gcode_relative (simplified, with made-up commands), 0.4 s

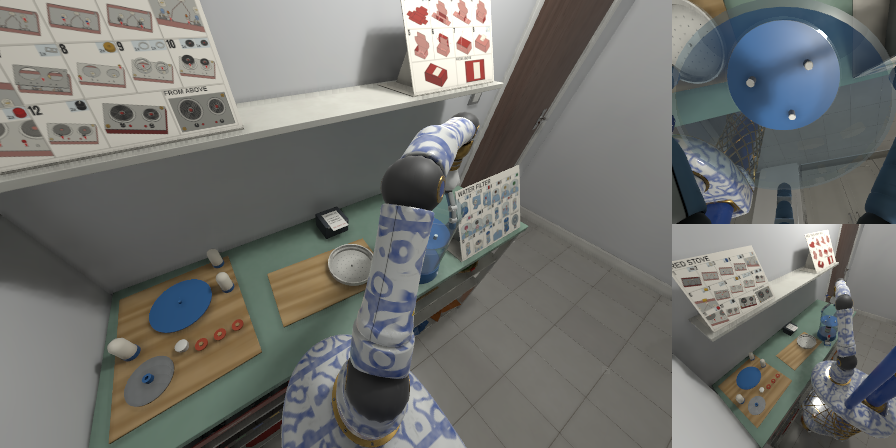R 344 -443 1161, -1 0 -100, -71 -70 0, 142, tips 0 -98 135, 86 50 135, -86 50 135. Base. Camera 12 109 1623, 63 -36 -69, -50 -87 0

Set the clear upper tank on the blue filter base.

G91 G1 X-1.9 Y-7.6 Z-1.3 A0.0 B-0.2 C-1.1 S142.1
